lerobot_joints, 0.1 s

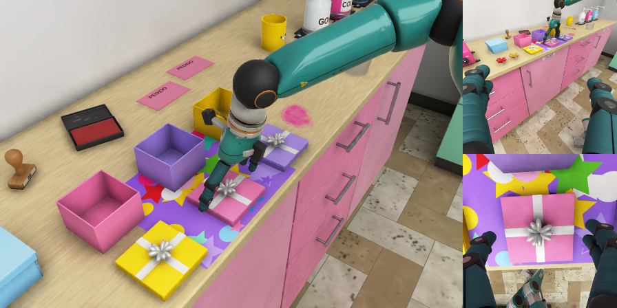R joints 84 122 -76 109 -83 63 -34, 401 -572 43, 17 -16 -97, -71 -70 -1, 121, tips 0 -70 146, 12 68 147, -12 68 147. L joints 55 41 14 123 -74 83 -115, 427 103 223, 9 -96 -26, -99 -7 -7, 126, tips 0 75 145, 12 -74 147, -12 -74 147. Torso joints 395. Camera 482 -20 584, -12 -75 -65, -99 16 0
{"right_j1.pos": 84.4, "right_j2.pos": 122.3, "right_j3.pos": -76.1, "right_j4.pos": 108.7, "right_j5.pos": -82.9, "right_j6.pos": 62.9, "right_j7.pos": -33.8, "right_grip.pos": 96, "right_thumb_x.pos": 0.0, "right_thumb_y.pos": -70.1, "right_thumb_z.pos": 145.7, "right_index_x.pos": 11.5, "right_index_y.pos": 68.3, "right_index_z.pos": 146.5, "right_middle_x.pos": -11.5, "right_middle_y.pos": 68.3, "right_middle_z.pos": 146.5, "left_j1.pos": 55.3, "left_j2.pos": 40.6, "left_j3.pos": 14.1, "left_j4.pos": 123.2, "left_j5.pos": -74.3, "left_j6.pos": 83.3, "left_j7.pos": -114.8, "left_grip.pos": 100, "left_thumb_x.pos": 0.0, "left_thumb_y.pos": 75.2, "left_thumb_z.pos": 145.4, "left_index_x.pos": 11.5, "left_index_y.pos": -74.1, "left_index_z.pos": 146.5, "left_middle_x.pos": -11.5, "left_middle_y.pos": -74.1, "left_middle_z.pos": 146.5, "t1.pos": 394.9}

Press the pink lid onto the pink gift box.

{"right_j1.pos": 84.1, "right_j2.pos": 119.0, "right_j3.pos": -76.5, "right_j4.pos": 103.1, "right_j5.pos": -78.1, "right_j6.pos": 66.1, "right_j7.pos": -38.4, "right_grip.pos": 96, "right_thumb_x.pos": 0.0, "right_thumb_y.pos": -70.0, "right_thumb_z.pos": 145.8, "right_index_x.pos": 11.5, "right_index_y.pos": 68.9, "right_index_z.pos": 146.4, "right_middle_x.pos": -11.5, "right_middle_y.pos": 68.9, "right_middle_z.pos": 146.4, "left_j1.pos": 55.3, "left_j2.pos": 40.6, "left_j3.pos": 14.1, "left_j4.pos": 123.2, "left_j5.pos": -74.2, "left_j6.pos": 83.3, "left_j7.pos": -114.8, "left_grip.pos": 100, "left_thumb_x.pos": 0.0, "left_thumb_y.pos": 75.2, "left_thumb_z.pos": 145.4, "left_index_x.pos": 11.5, "left_index_y.pos": -74.1, "left_index_z.pos": 146.5, "left_middle_x.pos": -11.5, "left_middle_y.pos": -74.1, "left_middle_z.pos": 146.5, "t1.pos": 394.9}
